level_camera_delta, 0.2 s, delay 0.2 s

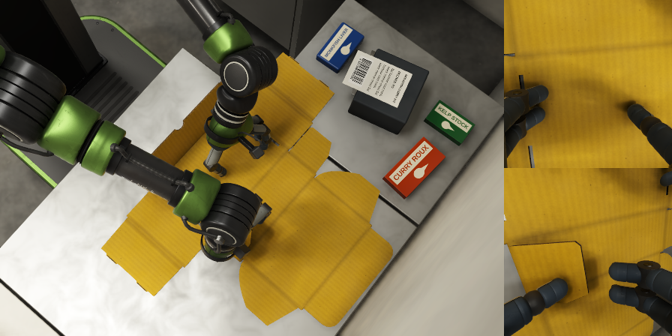R -1 1207 203, 31 90 31, 62 -44 65, 35, tips 0 -26 129, 12 26 130, -12 26 131. L -15 1230 343, 18 97 -17, -77 3 -63, 80, tips 0 48 144, 12 -47 147, -12 -50 145. Base. Camera 2030, 1 97 25, 100 -1 0

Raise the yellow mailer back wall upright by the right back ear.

R469501463472500506474t500514493i500489496m500489496 L498519505502500499498t500500501i500500500m500503501 B500500500
